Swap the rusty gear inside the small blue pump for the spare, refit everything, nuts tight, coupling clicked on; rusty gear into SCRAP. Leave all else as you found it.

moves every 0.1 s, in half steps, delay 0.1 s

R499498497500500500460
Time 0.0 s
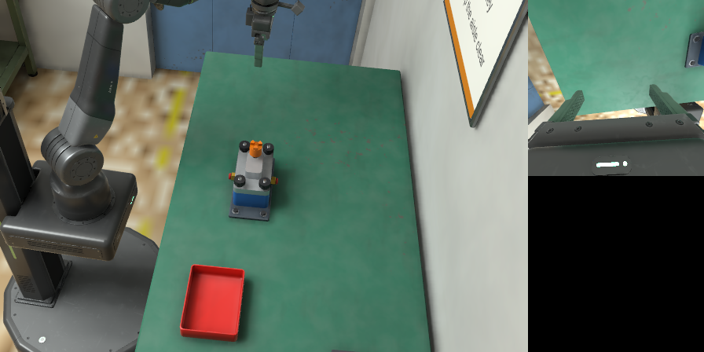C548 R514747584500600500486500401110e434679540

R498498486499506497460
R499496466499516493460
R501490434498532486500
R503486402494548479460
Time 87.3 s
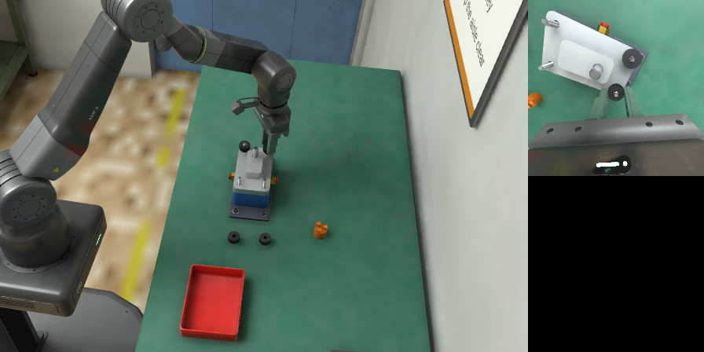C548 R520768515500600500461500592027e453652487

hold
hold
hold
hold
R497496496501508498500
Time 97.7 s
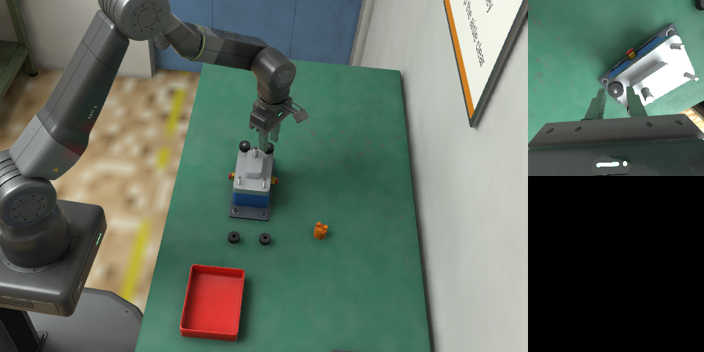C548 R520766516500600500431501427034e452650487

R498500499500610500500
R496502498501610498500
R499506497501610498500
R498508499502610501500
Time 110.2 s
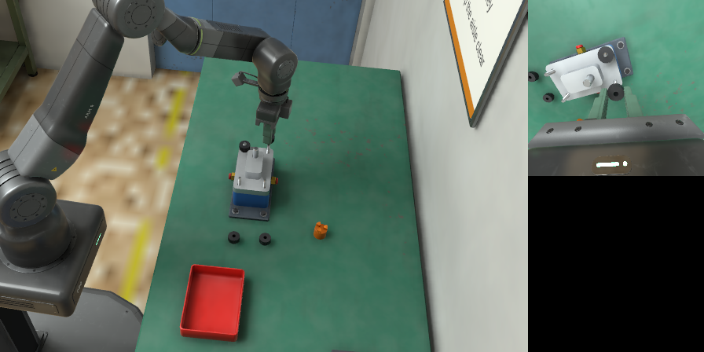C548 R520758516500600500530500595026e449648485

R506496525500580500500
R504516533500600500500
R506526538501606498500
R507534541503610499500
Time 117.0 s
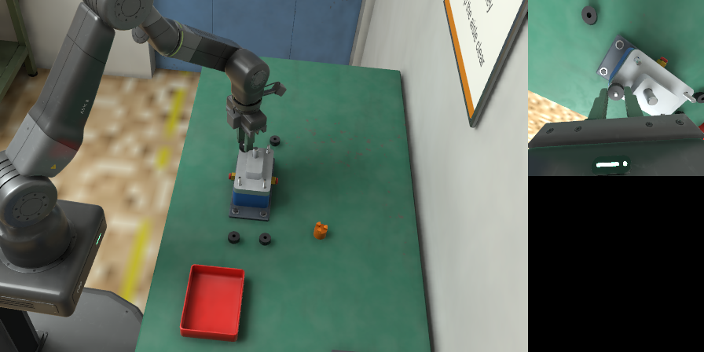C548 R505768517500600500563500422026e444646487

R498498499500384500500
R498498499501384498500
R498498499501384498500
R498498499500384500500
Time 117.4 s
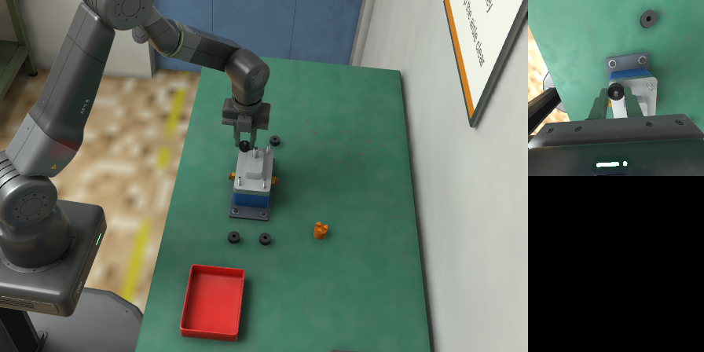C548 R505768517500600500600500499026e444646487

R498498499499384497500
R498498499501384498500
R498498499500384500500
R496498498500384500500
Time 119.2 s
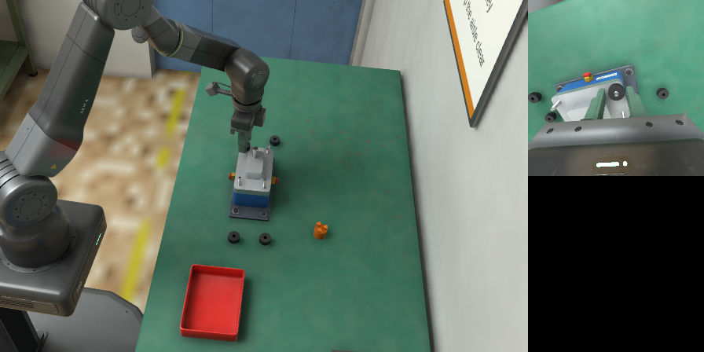C548 R505768517500600500533500595034e444646487

R498492499501608498500
R498492499500610500500
R499492497502610501500
R499494497502608501500
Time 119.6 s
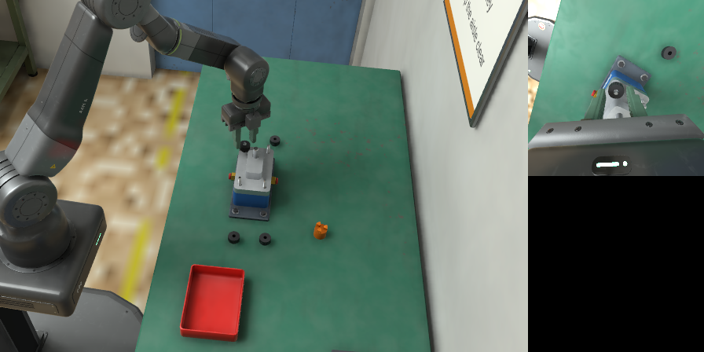C548 R505766517500600500591500541034e443645487

R497496496500608500500
R498498499500610500500
R498498499500610500500
R498498499500610500500
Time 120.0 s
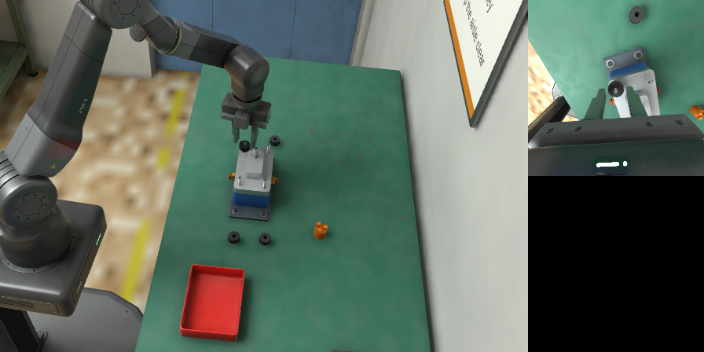C548 R505766517500600500592500461034e443645486

R498498499500608500500
R498500499502608501500
R497500496503610499500
R497498496501610498500
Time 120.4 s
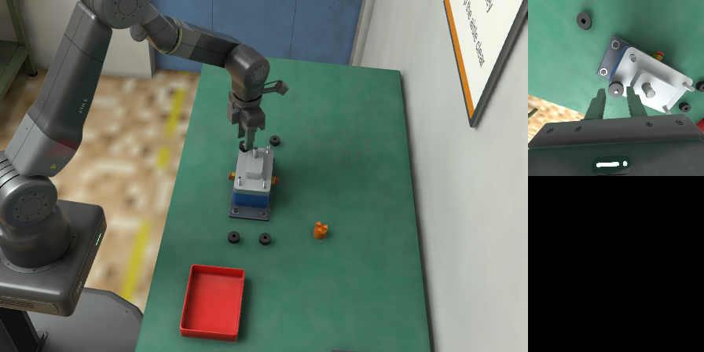C548 R505766517500600500534500406034e443645486

R498498499500608500500
R498498499500608500500
R498498499500610500500
R498502499502610501500
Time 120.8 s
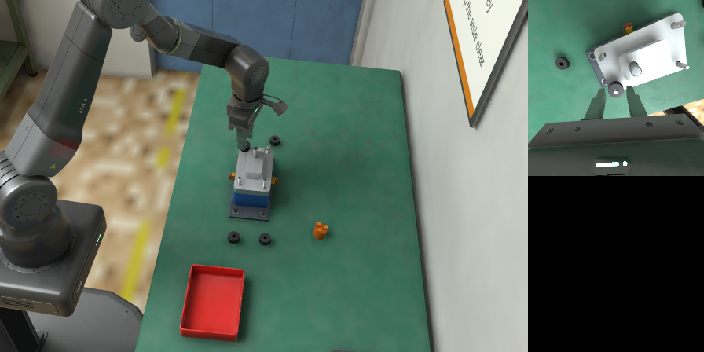C548 R505766517500600500454500411034e443645486

R498506499503610499500
R499506497501608498500
R497504496500608500500
R496506498500610500500
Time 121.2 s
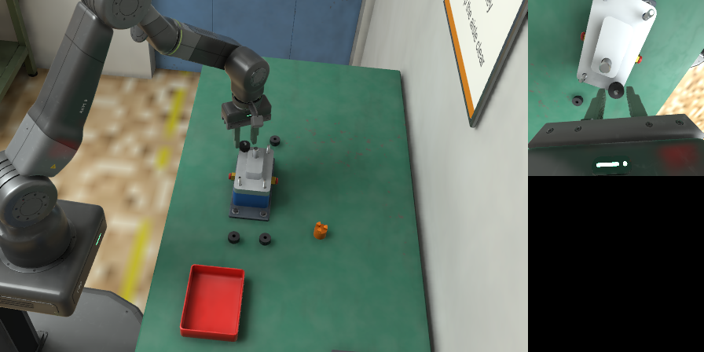C548 R505767517501600500404501473034e444645487

R498506499500602500500
R498502499500564500500
hold
hold
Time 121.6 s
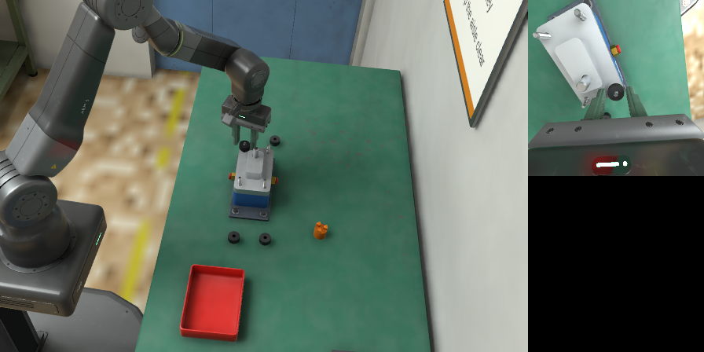C548 R505768517500600500408500540034e444646487

hold
R498500499501500498466
hold
hold
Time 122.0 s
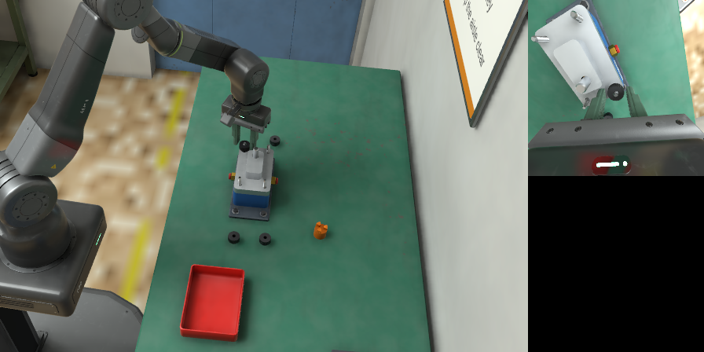C548 R505769517501600500409501542034e444646487

hold
hold
hold
R498498499500474500500
R499498497500432500500
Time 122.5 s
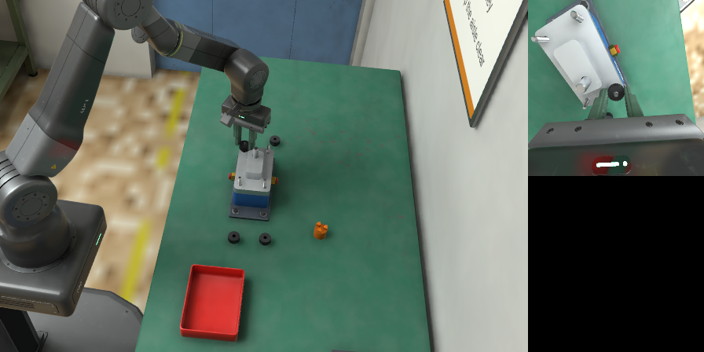C548 R505769517501600500408501539027e444646487

R499498497500402500500
R498498499500392500500
R498498499500390500500
R498498499500390500500
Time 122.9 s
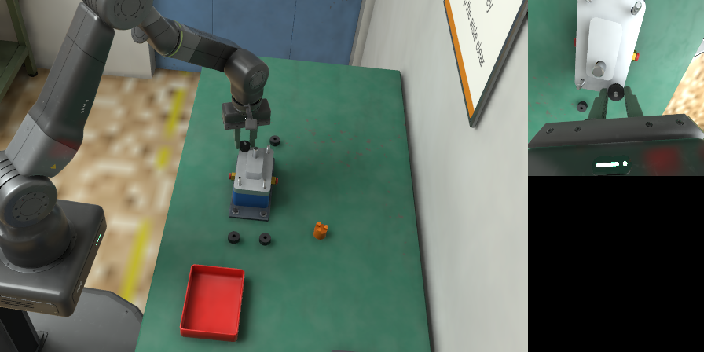C548 R505769517501600501405501468027e444646487

R498498499498392499500
R498498499498392499500
R498498499500390500500
R499498497499390502500
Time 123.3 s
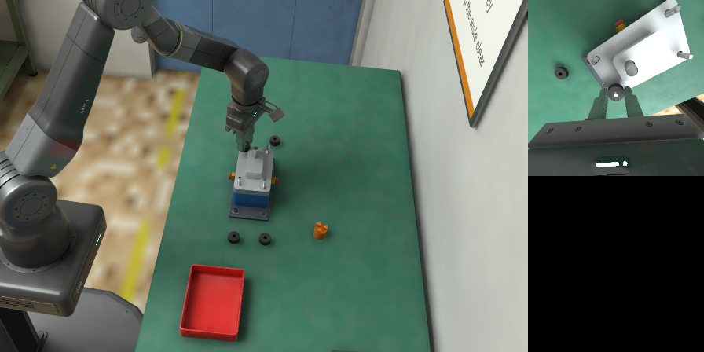C548 R505768517501600501459501409027e444646487

R499498497498390499500
R499498497498390499500
R499498497498390499500
R498498499498392499500
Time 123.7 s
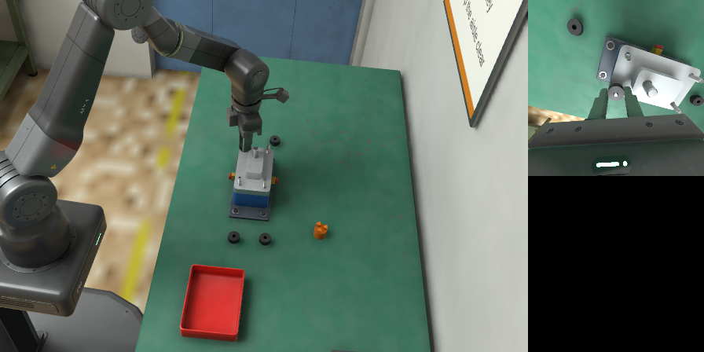C548 R505768517500600501539501408027e444646487

R498498499498390499500
R498498499498390499500
R499498497498390499500
R498496499499390497500
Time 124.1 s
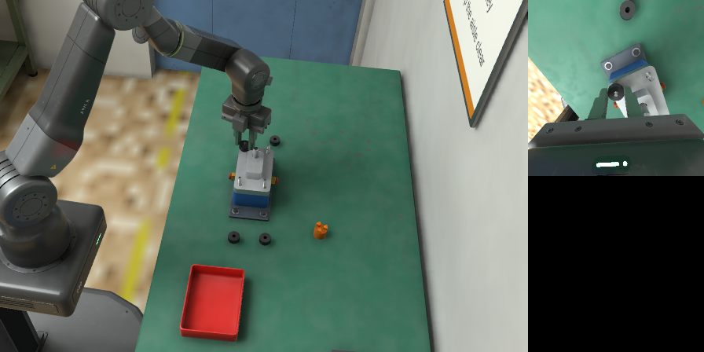C548 R505768517500600500594501466027e444646487

R498496499501390498500
R498496499501392498500
R498496499501392498500
R498496499501390498500
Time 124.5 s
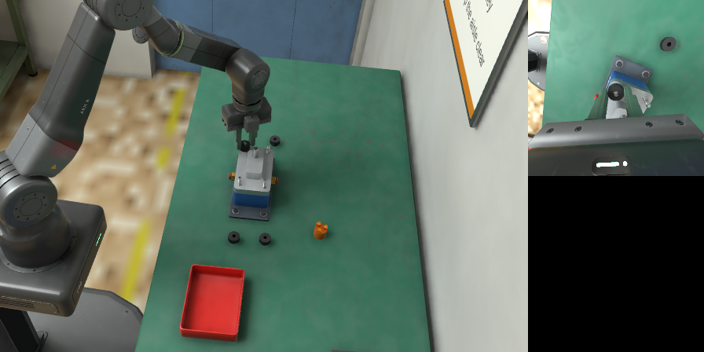C548 R505768517500600500589500546027e444646487

R498496499501390498500
R498496499501390498500
R498496499501416498500
R498498499501460498500
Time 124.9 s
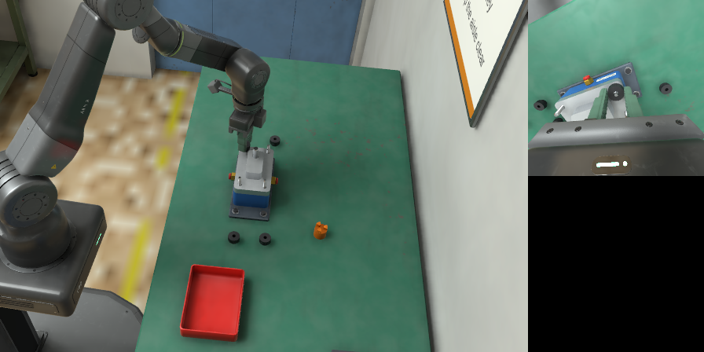C548 R505768517500600500528500596027e444646487

hold
hold
R496498498500500500510
R496498498500500500508
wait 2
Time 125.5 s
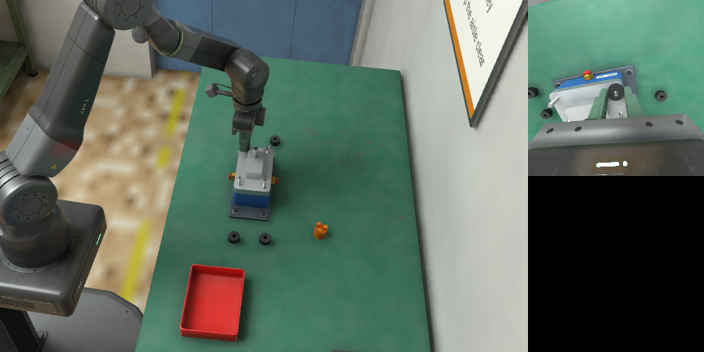C548 R505768517500600500519500598027e444646487

R499496497500508500500
R499494497500546500500
R498494499503586499500
R498492499503604499500
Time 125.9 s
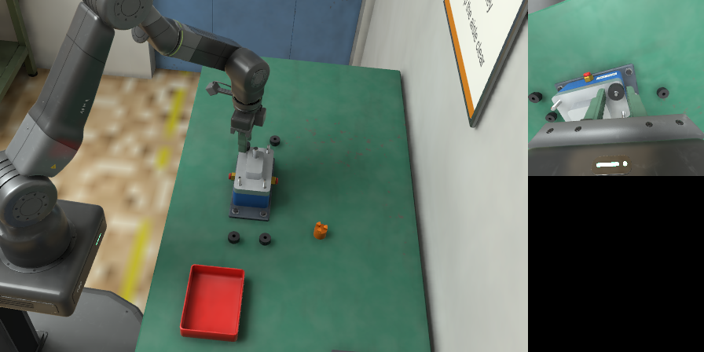C548 R505768517500600500533500594035e444646487

R499490497500608500500
R499490497500610500500
R498492499500610500500
R496496498500610500500
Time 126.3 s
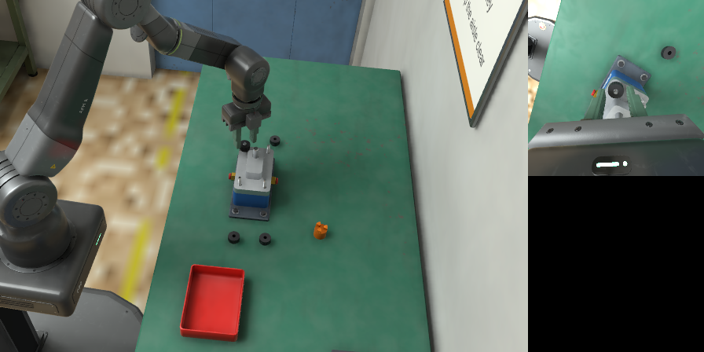C548 R505766517500600500591499542035e443645486

R498498499500608500500
R498498499502608501500
R498498499502610501500
R499498497500610500500
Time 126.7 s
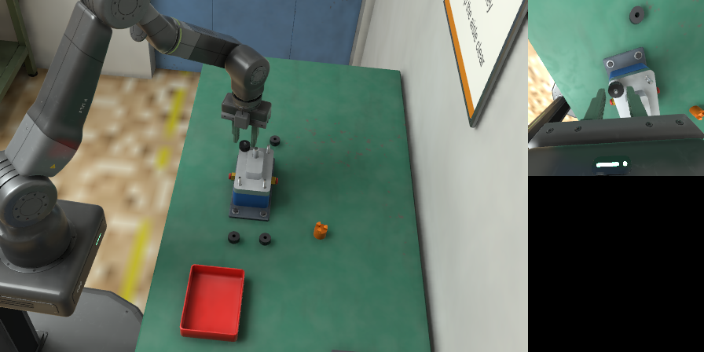C548 R505766517500600500592500462035e443645486

R499498497500610500500
R496498498500608500500
R496498498500608500500
R498498499501610498500
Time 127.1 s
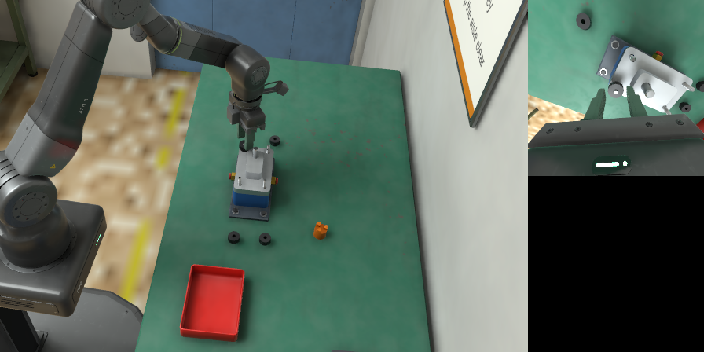C548 R505766517500600500534500406035e443645486

R498500499501610498500
R498498499502608501500
R499498497502608501500
R499502497500610500500
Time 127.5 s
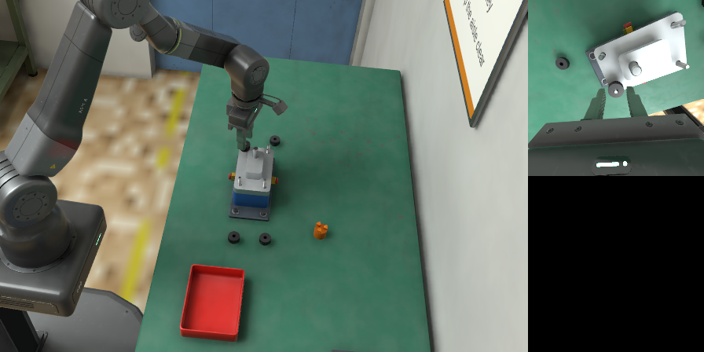C548 R505766517500600500454500411035e443645486

R498506499500610500500
R498506499501610498500
R499506497501608498500
R496506498502608501500
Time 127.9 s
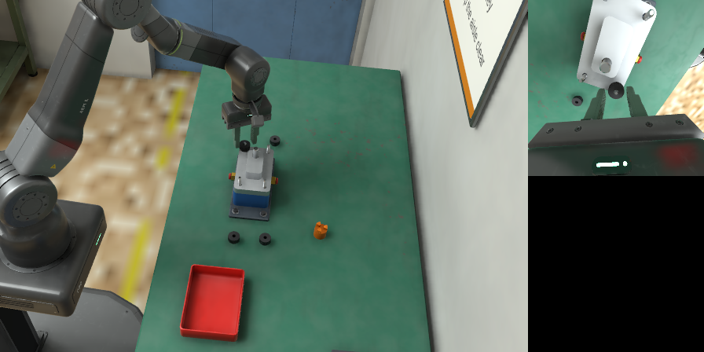C548 R505767517500600500404500474035e444645487

R496504498502602501500
R499502497500564500500
hold
R498498499500504500500
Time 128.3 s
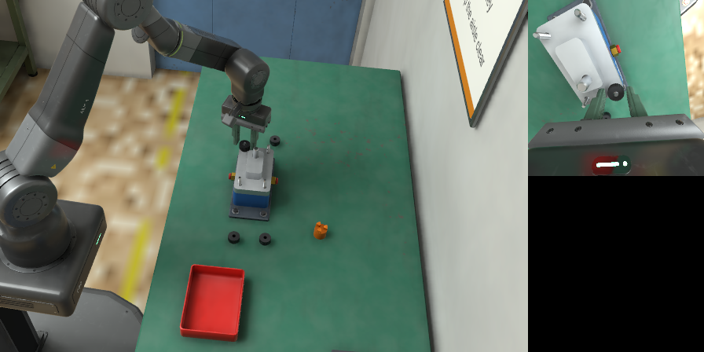C548 R505768517500600500408500540035e444646487

hold
hold
R498498499501498498465
hold
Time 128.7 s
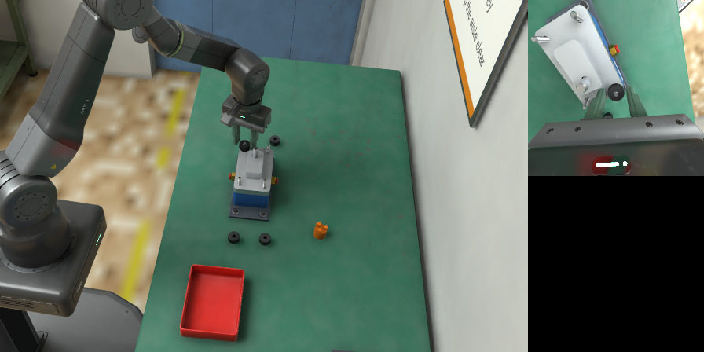C548 R505768517500600500409500542035e444646487

R497498496500500500500
hold
hold
R498498499
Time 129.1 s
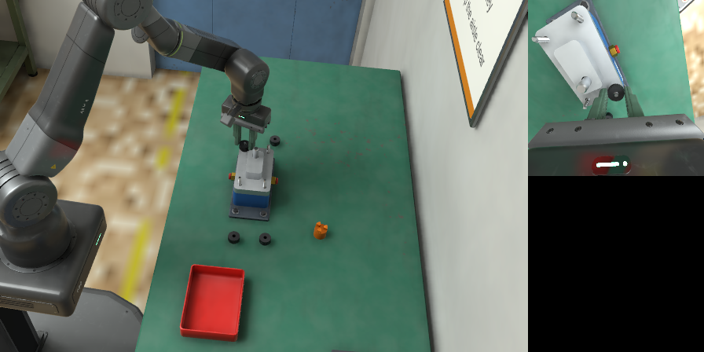C548 R505768517500600500409500541027e444646487

R498498499500492500500
R498498499500454500500
R498498499500414500500
R498498499500396500500
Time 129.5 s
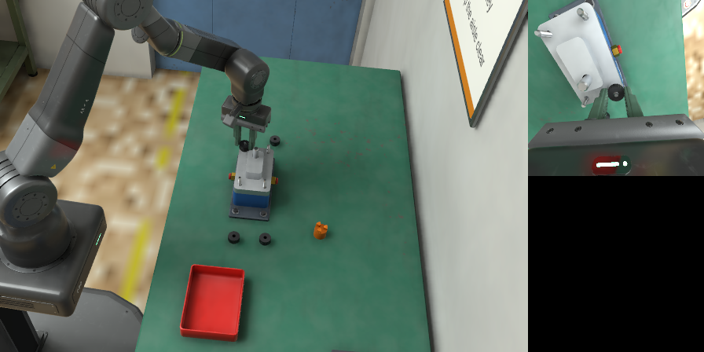C548 R505768517500600500404500527027e444646487

R498498499500392500500
R498498499500390500500
R498498499498390499500
R496498498498390499500
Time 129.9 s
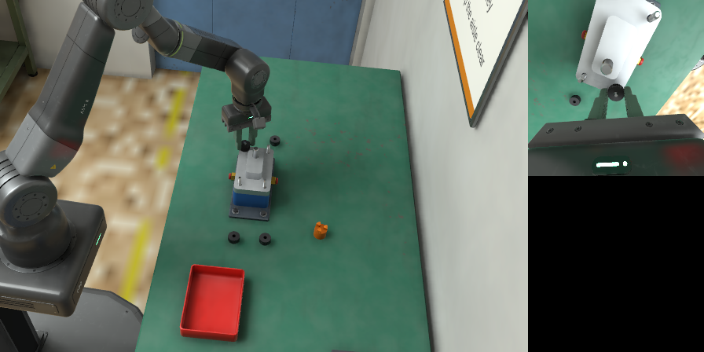C548 R505768517500600500414500450027e444646487

R496498498500390500500
R496498498500390500500
R496498498500392500500
R496498498499392502500
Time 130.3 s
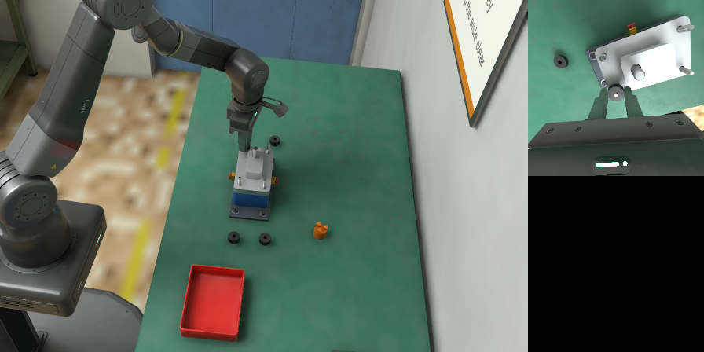C548 R505768517501600500479500402027e444646487

R496498498498390499500
R498498499500390500500
R498498499498390499500
R498498499498390499500
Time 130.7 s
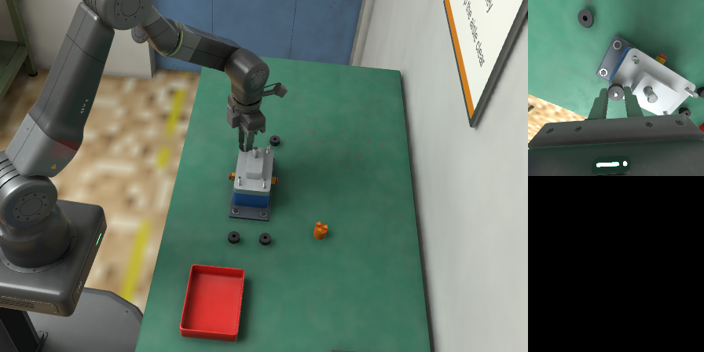C548 R505768517500600501557500418027e444646487

R498498499500390500500
R498498499500390500500
R498498499500392500500
R498498499500392500500
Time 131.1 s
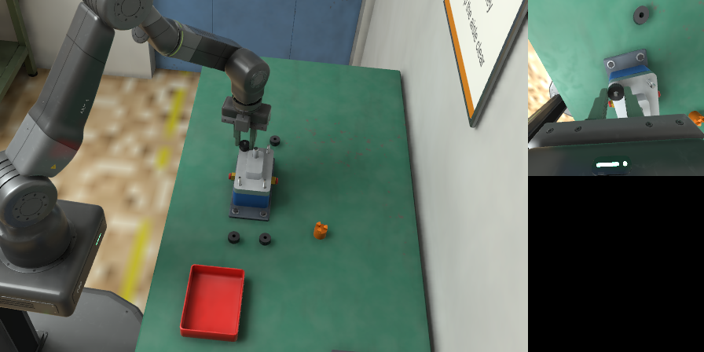C548 R505768517500600500599500486027e444646487

R498498499500390500500
R498498499500390500500
R498498499500390500500
R498498499500390500500
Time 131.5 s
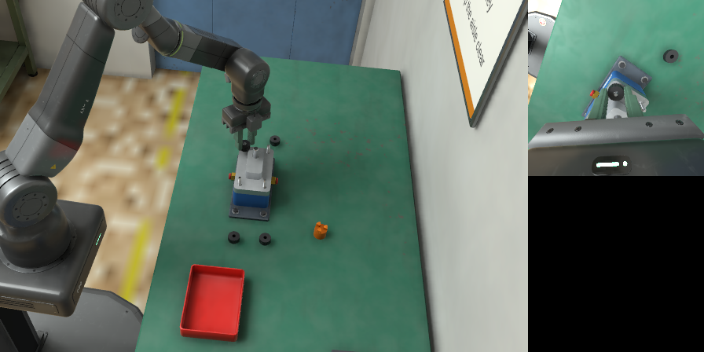C548 R505768517500600500577500563027e444646487

R496498498500398500500
R496498498501438498500
R496498498500478500500
R498498499500496500500
